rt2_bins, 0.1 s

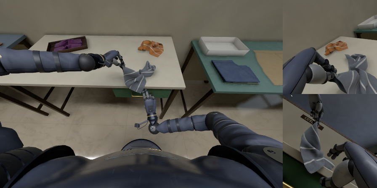R 467 -23 842, 92 17 -35, 35 7 94, 58, tips 15 10 125, 24 84 126, 7 83 125, -10 40 66, -21 39 60. L 590 117 1013, 28 -40 -87, -87 29 -41, 0, tips 14 -41 125, 24 -47 125, 7 -49 126, -10 -43 56, -22 -42 51. Base. Head 0 57. Camera 120 0 1404, 54 0 -84, 0 -100 0

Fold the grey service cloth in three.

0 127 133 123 130 122 125 99 128 128 128 128 128 128 128 128 128 128 128 128 128 128 128 128 128 128 128 128 128 254 128 128 128 128 128 128 128 128 128 128 128 128 128 128 128 128 128 128 128 128
